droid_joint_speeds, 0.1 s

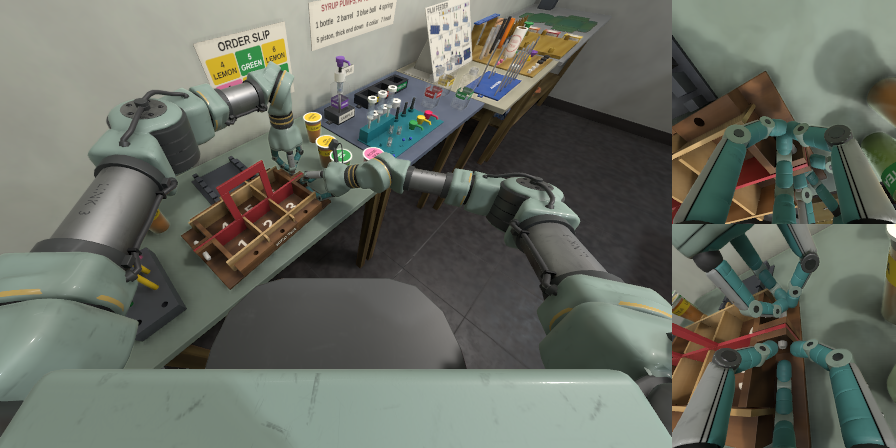R joints 70 25 -88 89 -111 25 -38, 593 83 37, 35 80 -48, 27 -58 -77, 17, tips 0 -17 147, 14 9 146, -14 9 147. L joints 91 13 -100 49 -115 102 -36, 646 141 45, -2 2 -100, 78 -63 -3, 0, tips 0 9 143, 7 1 142, -3 -1 139. Torso joints 247. Base. Head 0 54. Camera 100 0 512, 58 0 -81, 0 -100 0

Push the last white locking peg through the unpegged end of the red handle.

[0.00, 0.00, 0.00, 0.00, 0.00, 0.00, 0.00, 0.87, 0.000, 0.000, 0.000, 0.000, 0.000, 0.000, 0.000, 0.000, 0.000, 0.00, 0.00, 0.00, 0.00, 0.00, 0.00, 0.00, 1.00, 0.000, 0.063, 0.032, 0.083, -0.043, 0.052, -0.073, -0.051, 0.052, 0.000, 0.000, 0.000, 0.00, 0.00, 0.00]
